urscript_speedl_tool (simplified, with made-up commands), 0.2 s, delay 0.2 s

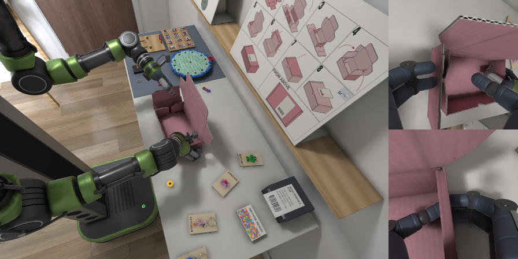R 37 708 338, 61 77 17, 32 -5 -95, 3, tips 0 -18 127, 12 2 127, -12 2 129. L -74 590 548, 58 80 -18, 32 -43 -84, 46, tips 0 33 129, 12 -31 131, -12 -30 130. Base. Camera 723, 3 85 53, 100 -3 0

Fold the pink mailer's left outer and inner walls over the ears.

right: speedl(in_tool([0.000, 0.000, 0.000, 0.00, 0.00, 0.00]), a=5)
right: rq_move(255)
right: set_thumb([0.000, 0.000, 0.000])
right: set_index([0.000, 0.000, 0.000])
right: set_middle([0.000, 0.000, 0.000])
left: speedl(in_tool([0.016, -0.190, -0.037, -0.09, 0.04, -0.02]), a=5)
left: rq_move(161)
left: set_thumb([0.000, 0.000, 0.000])
left: set_index([0.000, 0.000, 0.000])
left: set_middle([0.000, 0.000, 0.000])
set_base([0.000, 0.000, 0.00])
